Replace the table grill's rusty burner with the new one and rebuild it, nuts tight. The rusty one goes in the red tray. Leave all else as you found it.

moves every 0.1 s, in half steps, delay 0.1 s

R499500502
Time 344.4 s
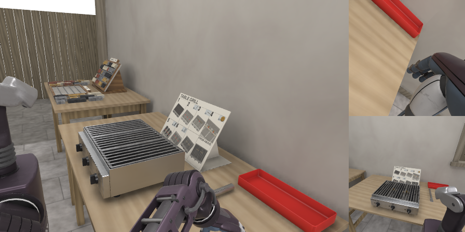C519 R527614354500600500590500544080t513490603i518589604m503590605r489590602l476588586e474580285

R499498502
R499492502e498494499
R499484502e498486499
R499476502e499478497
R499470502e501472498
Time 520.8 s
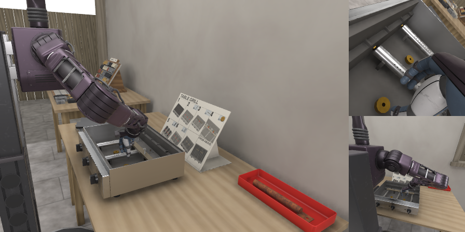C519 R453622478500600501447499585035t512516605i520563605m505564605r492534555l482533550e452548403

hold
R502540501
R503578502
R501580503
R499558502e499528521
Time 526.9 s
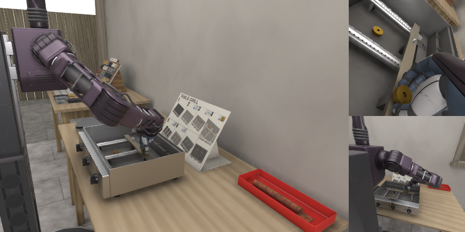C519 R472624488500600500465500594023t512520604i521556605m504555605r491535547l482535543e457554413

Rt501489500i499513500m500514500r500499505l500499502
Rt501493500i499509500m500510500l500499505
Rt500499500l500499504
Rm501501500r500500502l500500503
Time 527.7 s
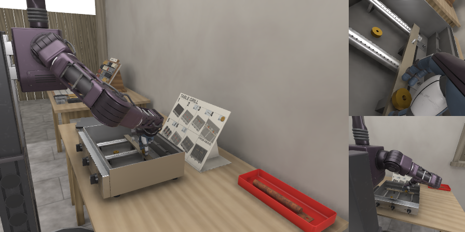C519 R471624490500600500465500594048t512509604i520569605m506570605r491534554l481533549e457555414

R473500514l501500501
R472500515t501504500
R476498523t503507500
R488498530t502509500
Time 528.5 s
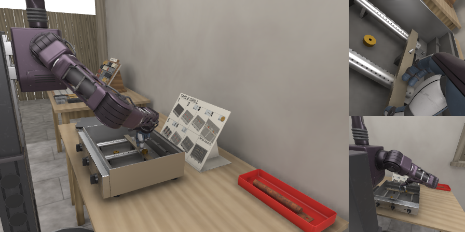C519 R467624498500600500465500594043t519514604i520569605m506570605r491534555l482533550e458558419

R532502489t490498500
R521502478t492493500
R509502470t495490500
R493502470t499488500
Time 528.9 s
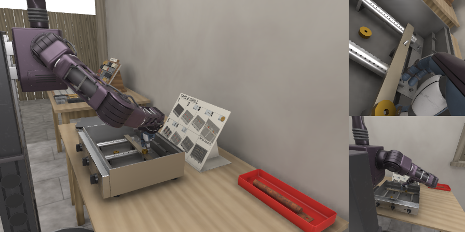C519 R472624496500600500465500594038t508518604i520569605m506570605r491534555l482533550e458557419

R481502474t502489501
R472500485t505491501
R467500496t507495501
R469500512t509499501
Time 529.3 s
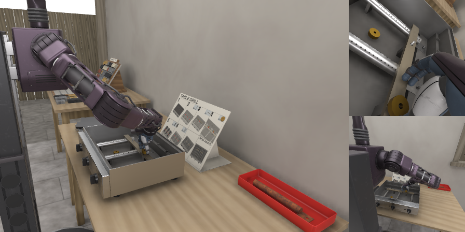C519 R470624492500600500465500594053t505504604i520569605m506570605r491534555l482533550e457556415

R476500523t509503501e504502509
R489500529t508507501e508504517
R502498532t504510500
R515498526t500512500
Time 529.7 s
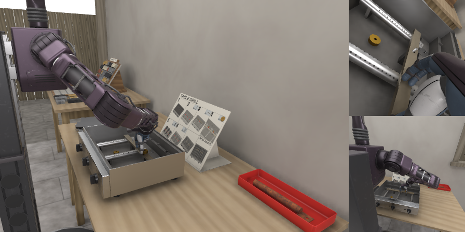C519 R466625496500600500465500594058t518499604i520569605m506570605r491534555l482533550e457556416

R526498519t495512500
R533500504t491509500
R533502492t488503500
R525504478t489496501
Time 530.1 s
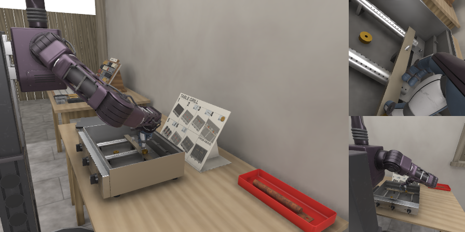C519 R470624499500600500465500594038t521519603i520570605m506570605r491534555l482533550e459557420

R513504468t489490501
R495504466t493486501
R481502470t498485501
R470500484t503487500
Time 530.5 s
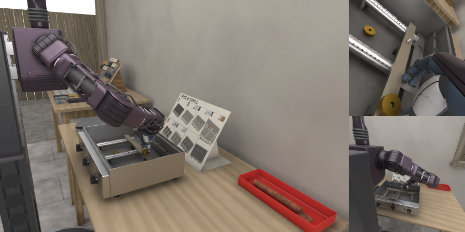C519 R472625494500600500465500594043t504514604i520569605m506570605r491534555l482533550e458556417

R467500496t507492501
R469500512t509496501
R476500523t509502501
R488500530t508506501
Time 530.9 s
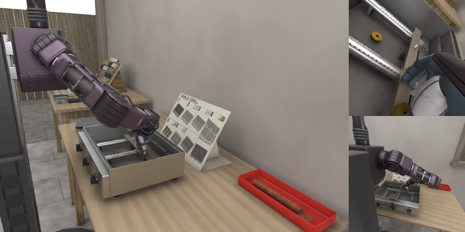C519 R467625493500600500465500594058t509499604i520570605m506570605r491534555l482533550e457556415

R502500532t504510501
R515500526t500511500
R526498519t495513500
R532500506t491511500
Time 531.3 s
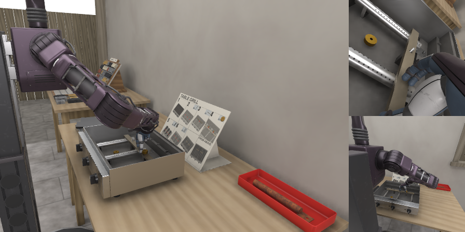C519 R467625498500600500465500594053t524504604i520569605m506570605r491534555l482533550e458558418

R535500493t487507500
R527504479t486499500
R516504470t486492501
R498504466t491486501
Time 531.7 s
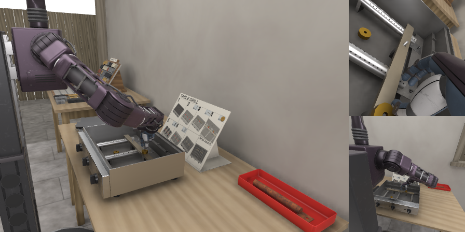C519 R472624497500600500465500594034t513523603i520570605m506570605r491534555l482533550e458557419

R484504469t496484501
R478502475t501485501
R482500480t506490501
R490500489t507495501
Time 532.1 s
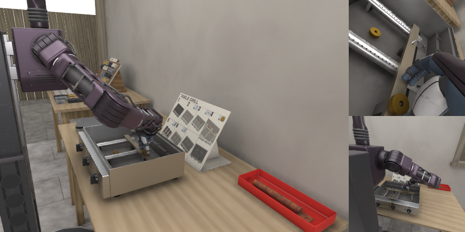C519 R470625491500600500465500594051t505506604i520570605m506570605r491534555l482533550e457556415

R498500496t506502500
Rt504505500
hold
hold
